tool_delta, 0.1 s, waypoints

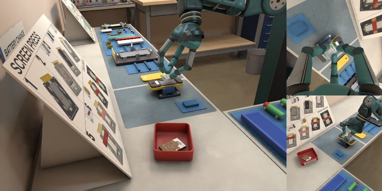R 65 285 655, -49 86 -13, -64 -25 73, 23, tips 0 -22 152, 13 8 150, -20 11 152. Camera 364, -2 49 87, 100 5 0

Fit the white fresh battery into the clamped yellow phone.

R494510507499499501484t500505498i499500500m507496497
